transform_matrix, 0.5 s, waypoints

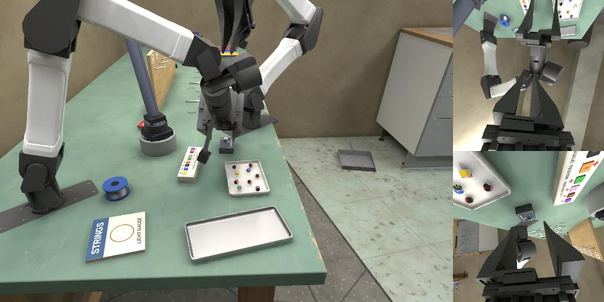R 161 103 885, -47 48 -74, -72 -69 2, 56. L 115 164 1088, 38 -77 -51, 89 45 0, 20. Camera 685 -298 1241, -67 53 -52, 63 78 -1
right matrix: 0.505 -0.723 -0.470 0.161 -0.545 -0.690 0.476 0.103 -0.669 0.016 -0.743 0.885; gripper: 0.056
left matrix: -0.229 0.895 0.383 0.115 0.456 0.447 -0.770 0.164 -0.860 -0.002 -0.510 1.088; gripper: 0.020

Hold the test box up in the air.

right matrix: 0.531 -0.695 -0.485 0.155 -0.519 -0.719 0.463 0.111 -0.670 0.006 -0.742 0.880
left matrix: -0.238 0.898 0.370 0.109 0.456 0.440 -0.774 0.162 -0.858 -0.016 -0.514 1.089
